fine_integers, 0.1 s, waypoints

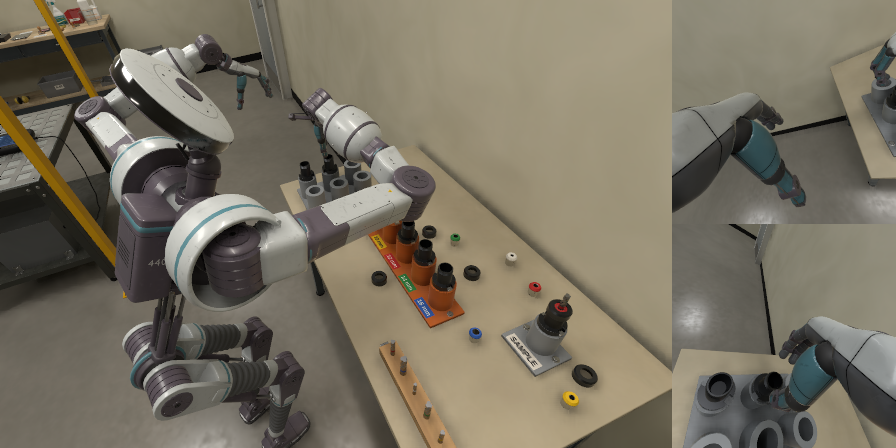R 686 249 197, 0 0 -100, 77 64 0, 62, tips 22 17 153, 34 99 154, 9 99 155. L 603 587 330, 0 0 -100, -100 0 0, 119, tips 22 14 152, 30 -130 154, 6 -130 154. Camera -47 -740 916, 44 59 -68, 74 -66 -10
68619,24937,19658,-13253,-28477,13,6186,2156,1660,15298,3374,9860,15437,900,9911,15459,60281,58711,32988,22214,-22209,-1,11900,2157,1355,15194,2991,-12966,15358,581,-13020,15446

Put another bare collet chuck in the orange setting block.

68602,24783,14001,-13252,-28479,14,4775,2168,2432,15302,3373,9156,15440,897,9196,15458,60270,58670,33036,22215,-22209,-5,11900,2157,1354,15194,2991,-12966,15358,581,-13020,15446
